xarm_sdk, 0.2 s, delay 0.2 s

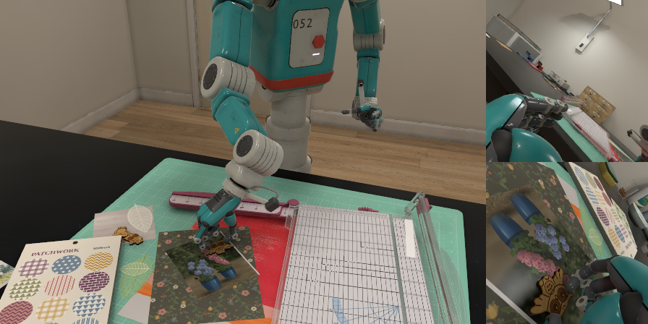R 390 -340 3, 3 -2 -100, 4 -100 2, 13, tips 11 15 72, 11 47 73, 4 29 45, -6 26 41, -14 26 36. L 168 91 72, 30 -94 17, -94 -32 -10, 63, tips 10 8 81, 14 -69 82, 3 -70 83, -8 -70 80, -19 -69 68. Camera 928 -519 456, -81 34 -47, 40 92 -1
right.set_servo_cartesian([389.8, -339.6, 3.3, 178.9, -1.9, 2.5])
right.set_gripper_position(175)
right.move_thumb(10.6, 15.1, 72.2)
right.move_index(11.2, 47.0, 72.8)
right.move_middle(4.1, 29.0, 45.4)
right.move_ring(-6.1, 26.1, 40.9)
right.move_little(-14.4, 26.0, 36.3)
left.set_servo_cartesian([168.0, 90.8, 72.2, -29.7, -78.9, 137.8])
left.set_gripper_position(850)
left.move_thumb(9.9, 7.6, 81.3)
left.move_index(13.9, -69.4, 82.1)
left.move_middle(2.6, -69.7, 82.7)
left.move_ring(-8.3, -70.2, 80.2)
left.move_little(-18.6, -68.6, 67.6)

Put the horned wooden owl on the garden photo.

right.set_servo_cartesian([389.8, -339.6, 3.0, 178.9, -1.9, 2.5])
right.set_gripper_position(204)
right.move_thumb(10.4, 13.0, 72.2)
right.move_index(11.0, 49.5, 72.8)
right.move_middle(4.0, 29.0, 45.3)
right.move_ring(-6.1, 26.0, 41.5)
right.move_little(-14.3, 26.0, 36.2)
left.set_servo_cartesian([168.2, 90.8, 72.2, -29.8, -78.8, 138.0])
